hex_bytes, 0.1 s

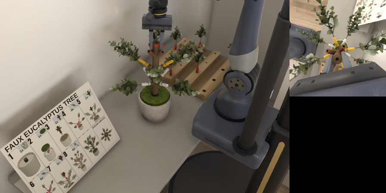R 41 786 1066, -2 97 -26, -100 0 8, 26. Base. Camera 1173, 0 71 71, 100 1 0

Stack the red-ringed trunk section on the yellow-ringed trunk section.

8008008008008008008F6800800800
